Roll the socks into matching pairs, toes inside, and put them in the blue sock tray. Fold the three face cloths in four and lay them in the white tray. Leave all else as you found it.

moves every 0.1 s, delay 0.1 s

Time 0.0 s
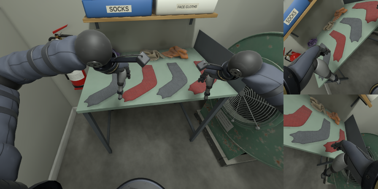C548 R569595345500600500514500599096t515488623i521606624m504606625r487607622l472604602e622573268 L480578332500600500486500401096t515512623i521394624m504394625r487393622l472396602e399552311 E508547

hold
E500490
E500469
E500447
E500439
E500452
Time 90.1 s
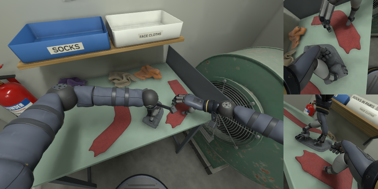C549 R550638342461588526427453550062t515508624i521585625m504585625r488586622l472588609e629580257 L516645333492599486455484412064t515494624i521415625m504415625r487418621l473415610e429578311 E500549

L501498502510500494500t500495501i500502501m500502501
L501498501511500494500i500504501
L500498501511500495500m500502500
L501497501510500495500i500502500
L501498502508500495500
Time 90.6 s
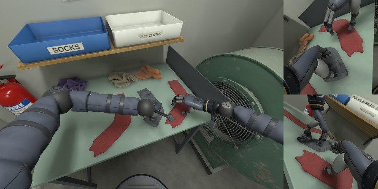C549 R550638342461588526427453550062t515508624i521585625m504585625r488586622l472588609e629580257 L517644335501600503454503411057t515489625i521418626m504417625r487417622l473415610e424582309 E500549

L501499502506500496500e496502498
L501498502506500497500
L501497502506500498500
L500499501505500498500
L500498501505500497500
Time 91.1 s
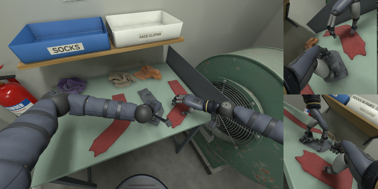C549 R550638342461588526427453550062t515508624i521585625m504585625r488586622l472588609e629580257 L517643336507599515455517412057t515489625i521418626m504417625r487417622l473415610e422584308 E500549

hold
hold
hold
L500499502502499499500
L501497503504498498500
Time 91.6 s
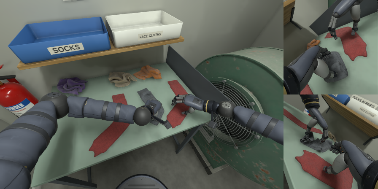C549 R550638342461588526427453550062t515508624i521585625m504585625r488586622l472588609e629580257 L518642337510597520456523413057t515489625i521418626m504417625r487417622l473415610e422585307 E500549

L501496504506498497500
L501495505507497496500
L501496506507497497500
L502497506507497497500
L502498507506497497500
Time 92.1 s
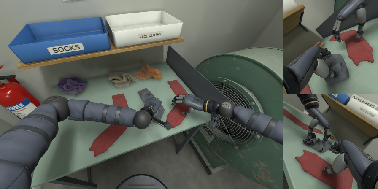C549 R550638342461588526427453550062t515508624i521585625m504585625r488586622l472588609e629580257 L519640340515593533462536415057t515489625i521418626m504417625r487417622l473415610e422588306 E500549

L502499507506498498500
L502499507506498498500
L503499507506497498500e505503500
L503499508506497497500
L503499508506498497500
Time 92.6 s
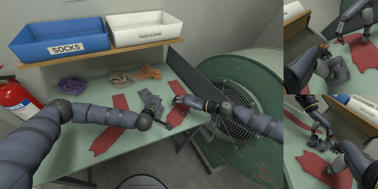C549 R550638342461588526427453550062t515508624i521585625m504585625r488586622l472588609e629580257 L520639344516589542467545417057t515489625i521418626m504417625r487417622l473415610e424591305 E500549

L502500507505498498500
L501500505503498499500
hold
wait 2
L499501498499500500500
L498502495498500501500
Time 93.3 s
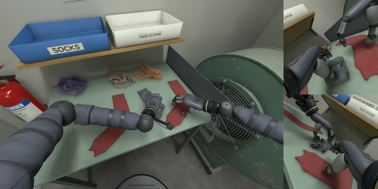C549 R550638342461588526427453550062t515508624i521585625m504585625r488586622l472588609e629580257 L520639346517587546470549418056t515489625i521418626m504417625r487417622l473415610e425593304 E500549

L496503491496500502500
L495503488495500502500
L494502487495500502500
L494502486494500502500e496497501
L495502486494500502500e497496502
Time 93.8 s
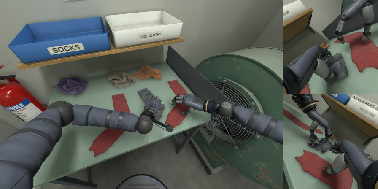C549 R550638342461588526427453550062t515508624i521585625m504585625r488586622l472588609e629580257 L518640341514591540469542415056t515489625i521418626m504417625r487417622l473415610e423592304 E500549

L496501486494500502500
L496501488495500502500
L496500490495500502500
L497497493496500502500
L498492495498500501500
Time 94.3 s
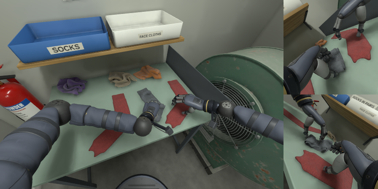C549 R550637342461588526427453550062t515508624i521585625m504585625r488586622l472588609e629580257 L516641334511595531467533411056t515489625i521418626m504417625r487417622l473415610e422591304 E500549

L498489495
L498488494
L497489493502500499500
L496491491e496497500
L497494491502500499500e497498500
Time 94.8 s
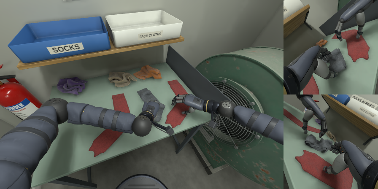C549 R550638342461588526427453550062t515508624i521585625m504585625r488586622l472588609e629580257 L514635330512594531468533411056t515489625i521418626m504417625r487417622l473415610e420589304 E500549

L498495494e499499500
L499498496
hold
hold
L498503500498502501500t500497500i500504500m500504500r500504500l500503500
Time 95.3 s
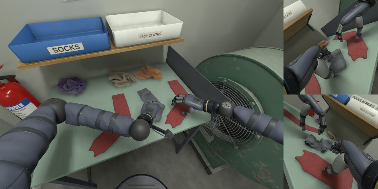C549 R550638342461588526427453550062t515508624i521585625m504585625r488586622l472588609e629580257 L514634328512594532468535412056t515489625i521418626m504417625r487417622l473415610e420589304 E500549

L497506501496504502500t500494500i500506500m500507500r500505500l500506500
L496508503494506503500t500491499i500505500m500502500r500505500
L496510503493507503500t500498500m500502500l500501500
L497511503493506503500t500496500i500505500m500505500r500505500l500503500
L499511503493505503500t500497500m500505500
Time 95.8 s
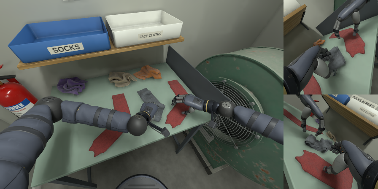C549 R550638342461588526427453550062t515508624i521585625m504585625r488586622l472588609e629580257 L512638329510597523459525412045t515482624i521423626m504422625r487423622l473420610e416586305 E500549

L501511503494503503500m500505500
L502511503494501502500t501488498i500507499l500503500
L501512502495500502500t500499500i500500499m500501500r500501500l500501500e505499502
L500512501496499502500i500499500l500502500e505499502
L501510500497500502500
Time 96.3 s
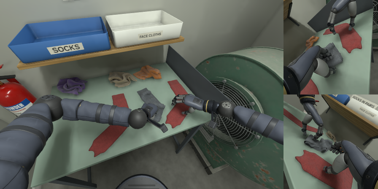C549 R550638342461588526427453550062t515508624i521585625m504585625r488586622l472588609e629580257 L512644330506599512455513412031t516475624i521430625m504428625r487427622l473424610e418586306 E500549

L501507500
L500503500
hold
hold
L498501497
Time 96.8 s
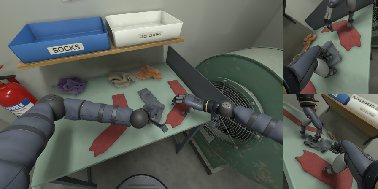C549 R550638342461588526427453550062t515508624i521585625m504585625r488586622l472588609e629580257 L513647330505599510454511412036t515478624i521428625m504428625r487427622l473425610e419586306 E500549

L496501494
L494500490
L494500487
L493501487
L493501487
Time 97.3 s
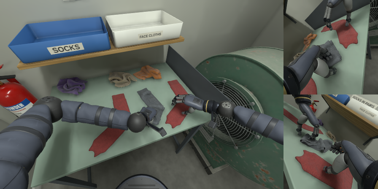C549 R550638342461588526427453550062t515508624i521585625m504585625r488586622l472588609e629580257 L510647325505599510455511412036t515478624i521428625m504427625r487427622l473425610e416587304 E500549

L493500486
L493500486m499500501
L493501487e495500498
L494501487
L495500490m500501500
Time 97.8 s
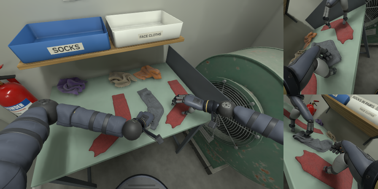C549 R550638342461588526427453550062t515508624i521585625m504585625r488586622l472588609e629580257 L506647317505599510454511412036t515478624i521428625m503427626r487427622l473425610e413588302 E500549

L496501493
hold
hold
L500500499m501501499
Li501500500
L500500500t500496500i500505500m500506499r500505500l500503500
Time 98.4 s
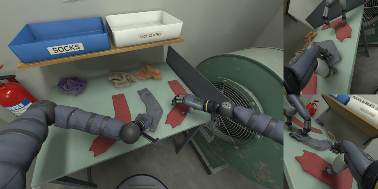C549 R550638342461588526427453550062t515508624i521585625m504585625r488586622l472588609e629580257 L505647316505599510454511412036t515478624i521428625m504428625r487427622l473425610e412589302 E500549

L501500502t500495500m500505500l500504500
L501500504i500505500r500505500
L502500504t500496500i500506500m500504500r500505500l500504500
L502500503t500496500i500505500m500505500r500505500l500505500
L502500504498500501500t500496500i500505500r500505500l500505500
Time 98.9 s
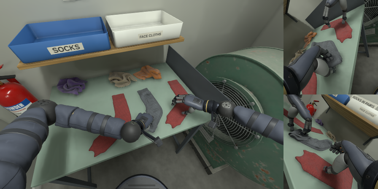C549 R550638342461588526427453550062t515508624i521585625m504585625r488586622l472588609e629580257 L506647318505599510454511412021t515471624i521436626m504436625r487436622l472432610e412589302 E500549

L502499504496500502500t500496500i500506500m500504500r500506500l500506500
L502499504494500503500t500496500i500505500m500504500r500506500l500506500
L502499504494500503500t500496500i500506500m500504501r500506500l500506500
L501499504495500503500t500496500i500506500m500504501r500506500l500506500
L501499504495500503500t500495500i500506500m500505500r500506500l500506500
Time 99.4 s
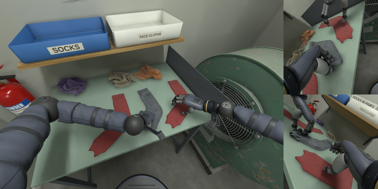C549 R550638342461588526427453550062t515508624i521585625m504585625r488586622l472588609e629580257 L507646319500600501454501411010t516467625i521443626m504441626r487444622l472440610e415586304 E500549

L502499503494500503500t499495500i500507500m500506500r500506500l500506500
L502499503495500502500t499494500i500507499m500506500r500506500l500506500
L501499502497500501500t499494499i500507498m500506499r500506499l500506499
L500500501t500492499m500507499l500505499e502496502
Lt500496499m500507499
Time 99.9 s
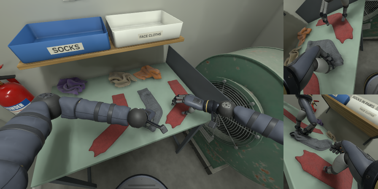C549 R550638342461588526427453550062t515508624i521585625m504585625r488586622l472588609e629580257 L507646320497600494454493411001t515465626i522449626m504448626r487452621l472450609e417583306 E500549

Lt500489497m500503499
Lt502474490i498513495m501506496
Lt504461481i497519491m501510493
Lt505459478i497523489m501512493
hold
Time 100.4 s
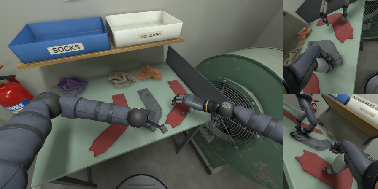C549 R550638342461588526427453550062t515508624i521585625m504585625r488586622l472588609e629580257 L507646320497600494454493411000t515462625i522449626m503450625r487453621l472451609e417583306 E500549

hold
L500497501497500502500t505460478
L501493503493500504500
L503489505490500506500
L504486506487500507500
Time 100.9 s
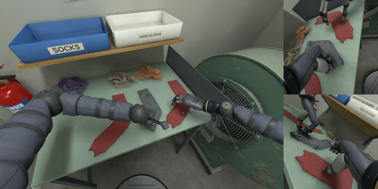C549 R550638342461588526427453550062t515508624i521585625m504585625r488586622l472588609e629580257 L508643321492599485455483412000t515462625i521449626m503451625r487453621l472451609e420580308 E500549

L504486506486500507500t505460478
L504487507486500507500
L504488507486500507500
L504489507485500508500
L504490507485500508500
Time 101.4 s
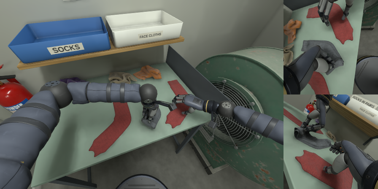C549 R550638342461588526427453550062t515508624i521585625m504585625r488586622l472588609e629580257 L509636324479589460459455421000t515462625i521449626m503451625r487453621l472451609e429574312 E500549

L505491507486500507500
L505494508486500507500
L505496509486500508500
L506500511486500508500
L508503513487500507500
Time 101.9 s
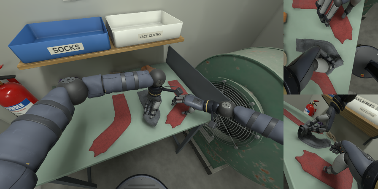C549 R550638342461588526427453550062t515508624i521585625m504585625r488586622l472588609e629580257 L512633327468572438467430436000t515461625i521449626m503451624r487453621l472451609e444573313 E500549

L507504512489500505500
L504503508493500504500
L501502504497500502500
L500501501
hold
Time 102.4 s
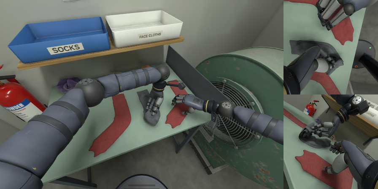C549 R550638342461588526427453550062t515508624i521585625m504585625r488586622l472588609e629580257 L514634331464562430472422445000t515461625i521449626m503451624r487453621l472451609e454573312 E500549

hold
hold
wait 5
L499500497499500501500
L497500494
L496501492498500501500e495499501
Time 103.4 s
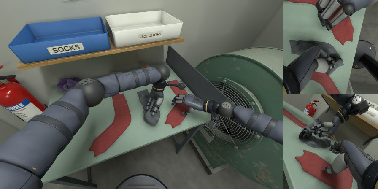C549 R550638342461588526427453550062t515508624i521585625m504585625r488586622l472588609e629580257 L513634330464561430472421445000t515461625i521449626m503451624r487453621l472451609e453574312 E500549

L495501491498500501500
L495502491498500501500
L496504491497500501500
L497507493497500501500
L497509494497500501500
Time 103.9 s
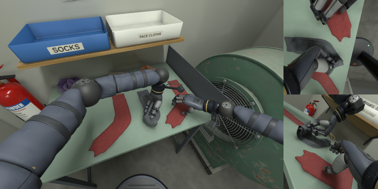C549 R550637342461588526427453550062t515508624i521585625m504585625r488586622l472588609e629580257 L511635325463558427474419448000t515461625i521449626m503451624r487453621l472451609e451575312 E500549

L499510498
L501511502
L502510505501500500500
L503508506503500499500
L504506507504500498500
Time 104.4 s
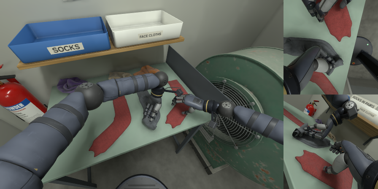C549 R550638342461588526427453550062t515508624i521585625m504585625r488586622l472588609e629580257 L511640326463557427474418449000t515461625i521449626m503451624r487453621l472451609e453577311 E500549

L504505507506500497500
L503504506510500495500
L501503505514500493500
L500501503516500492500
L500500502516500492500i497524488e475495503
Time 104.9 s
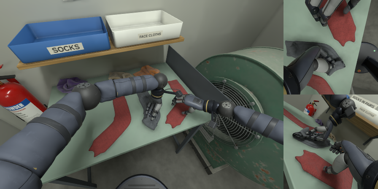C549 R550638342461588526427453550062t515508624i521585625m504585625r488586622l472588609e629580257 L513643329468572438467430436000t515461625i521449626m503451624r487453621l472451609e446577312 E500549

L500500500516500492500
L500500499515500492500
L500499499512500493500
L499499499508500495500
hold
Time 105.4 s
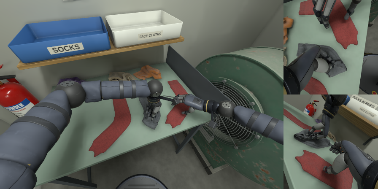C549 R550637342461588526427453550062t515508624i521585625m504585625r488586622l472588609e629580257 L514644330479589459459454421000t515461625i522449626m503451624r487453621l472451609e435576312 E500549

L500501500501500499500
hold
hold
L501500502502500499500t505461479i497523488
L502501505505500498500t503473487i498512494m501501498r499493501l498494502
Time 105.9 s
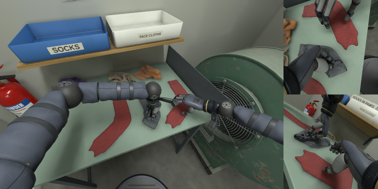C549 R550638342461588526427453550062t515508624i521585625m504585625r488586622l472588609e629580257 L514644330480590462459457420000t515461625i522449626m503451624r487453621l472451609e434576312 E500549

L502502505507500497500t501500498i500493500m500485501r499483502l498484502
L502502504507500496500t500520500i500480500m500480501r499475501l500475501
L501501502511500494500t500525501i500480500m501476501r500483500l501481499
L501500501515500492500t500524501i500481499m501484500r502492499
L500498500516500492500t500509500i500492499m501492500r501493499l502494499e484502497
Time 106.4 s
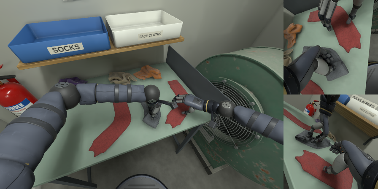C549 R550638342461588526427453550062t515508624i521585625m504585625r488586622l472588609e629580257 L515645333488596477456474414034t515478625i521429626m504429625r486430622l471427610e429578311 E500549

L499497500516500492500t500501500m500498500
L500497500517500491500
L500498499517500491500
L500497499517500491500
L499496500516500491500e489512492
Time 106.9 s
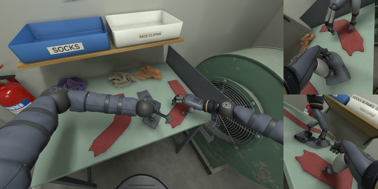C549 R550637342461588526427453550062t515508624i521585625m504585625r488586622l472588609e629580257 L516643334503600507454508411043t515482625i521424625m504424625r487424622l473423609e422582308 E500549

L500497499514500493500
L500497500512500494500t500499499
L500498499511500494500
L499498499510500495500
L499499499506500497500
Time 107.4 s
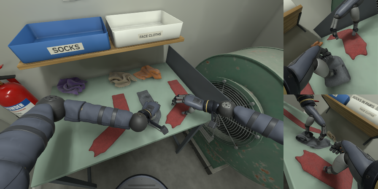C549 R550638342461588526427453550062t515508624i521585625m504585625r488586622l472588609e629580257 L516641335516593532457536417042t515481624i521424625m504424625r487424622l473423609e418589304 E500549

hold
L500500500t500501501
hold
hold
hold
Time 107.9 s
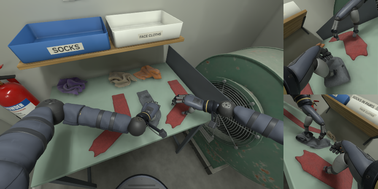C549 R550638342461588526427453550062t515508624i521585625m504585625r488586622l472588609e629580257 L516641335517593533458538418043t515482625i521424625m504424625r487424622l473423609e417589303 E500549

L499494501497500501500
L499489501495500503500
L497489499493500504500e501483508
L495493495492500504500
L493497490493500504500
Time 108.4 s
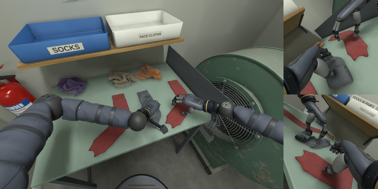C549 R550638342461588526427453550062t515508624i521585625m504585625r488586622l472588609e629580257 L514638334513596525456528415043t515482625i521424625m504424625r487424622l473423609e417584306 E500549

L491500484495500503500
L491501482496500502500
L491502482496500502500
L493506485
L495511489e498505497
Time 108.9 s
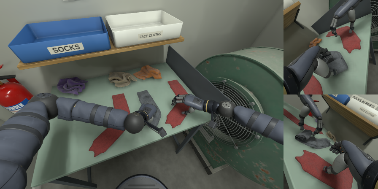C549 R550638342461588526427453550062t515508624i521585625m504585625r488586622l472588609e629580257 L510639325509598517455520413043t515482625i521424625m504424625r487424622l473423609e414584305 E500549

L497515494501500499500e498508496
L498517497502500499500e499510495
L499515498502500499500
L500510499
L500505500
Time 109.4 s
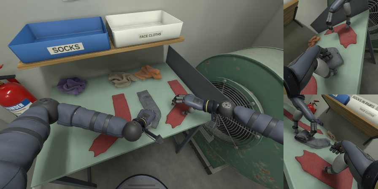C549 R550638342461588526427453550062t515508624i521585625m504585625r488586622l472588609e629580257 L509646323510597520455522413043t515482625i521424625m504424625r487424622l473423609e414588303 E500549

hold
hold
hold
Lt500499499
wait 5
Lt500501501
hold
L500500500501500499500t500496500i500505500m500505500r500505500l500504500
L500501501502500499500t500488500i500512500m500512500r500512500l500511500
L501501501503500498500t500488500m500512500r500512500
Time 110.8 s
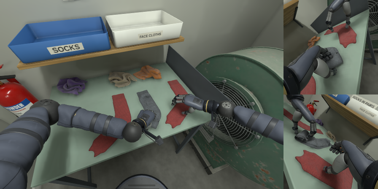C549 R550638342461588526427453550062t515508624i521585625m504585625r488586622l472588609e629580257 L509646324511597522456525414029t515475625i521432625m504432626r487431622l473430610e414589302 E500549

L501501502503500498500t500489500i500512500m500512500r500512500l500511500
L500501501503500499500i500505500m500506500r500505500l500505500
L500501501503500499500i500506500m500506500r500506500l500506500
L501501501504500498500t500495500
L500501501504500498500t501491497i499506498m500504498r500507500l500506500
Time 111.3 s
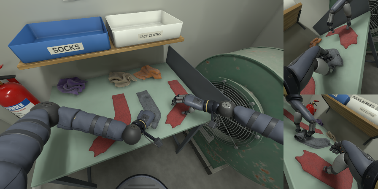C549 R550638342461588526427453550062t515508624i521585625m504585625r488586622l472588609e629580257 L510646325514595527456531415015t515469625i521439626m504440626r487440622l473439610e413591301 E500549

L500501500504500498500t502477492i499513496m500507497r500506500l500506500
L500502500504500497500t503470488i499517494m500510496r500506499l500505500
L501502501505500497500t502476491i499514495m501508497
L501501501504500498500t502482494i499511496m501506498r501503499
L500501501503500498500t501488496i499509497m501505498l500501500e501501499
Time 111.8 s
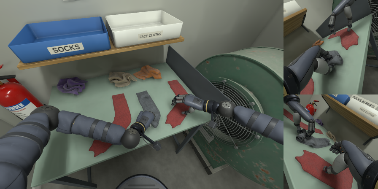C549 R550638342461588526427453550062t515508624i521585625m504585625r488586622l472588609e629580257 L510647325518592535458539418008t515464624i521441626m504442625r487446622l473445610e412594299 E500549

Lt501490497i500508498r501503500
Lt500492498i500506498m500504499l500501500
Lt500493498
Lt500494498i500505498m500503499
Lt500499499i500503499m500502499r500502499l500501500
hold
L500501500t500496499
Lt500491498i500506499m500503499
Lt500487497i499508498m500504499
hold
Lt500490498i499506498
